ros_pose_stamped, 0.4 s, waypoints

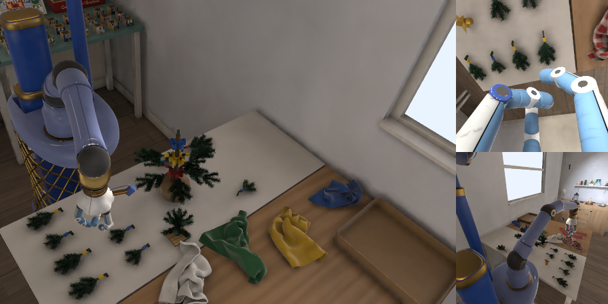R 601 -154 280, -10 -3 -100, 67 -74 -4, 22, tips 0 19 123, 17 10 147, -17 9 147. Base. Camera 1258 -409 1211, -48 55 -68, 66 74 13
pose: {position: {x: 0.6006, y: -0.1543, z: 0.2800}, orientation: {x: -0.932, y: -0.358, z: 0.050, w: 0.003}}
gripper: {position: 0.0223}
thumb: {thumb_x: 0.0000, thumb_y: 0.0190, thumb_z: 0.1230}
index: {index_x: 0.0166, index_y: 0.0097, index_z: 0.1467}
middle: {middle_x: -0.0168, middle_y: 0.0092, middle_z: 0.1467}
base: {forward: 0.0000, left: 0.0000, turn_left: 0.000}

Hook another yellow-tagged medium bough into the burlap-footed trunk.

pose: {position: {x: 0.6005, y: -0.1527, z: 0.2802}, orientation: {x: -0.932, y: -0.358, z: 0.050, w: 0.002}}
gripper: {position: 0.0229}
thumb: {thumb_x: 0.0000, thumb_y: 0.0189, thumb_z: 0.1230}
index: {index_x: 0.0171, index_y: 0.0091, index_z: 0.1472}
middle: {middle_x: -0.0169, middle_y: 0.0091, middle_z: 0.1471}
base: {forward: -0.0005, left: -0.0286, turn_left: 0.000}
